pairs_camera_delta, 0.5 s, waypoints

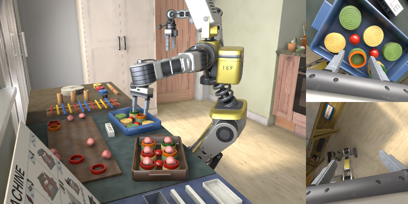R 116 -353 1737, 2 95 30, 38 -29 88, 110. L -63 44 1303, -9 98 18, -77 -18 62, 64. Base. Camera 502, -2 -95 -30

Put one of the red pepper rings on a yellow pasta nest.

R: position x=+0 y=+0 z=+0 | L: position x=-50 y=+45 z=-178 rotation rx=+5.7 ry=+11.1 rz=-2.6 | base forward=+0 left=+0 turn_left=+0.0
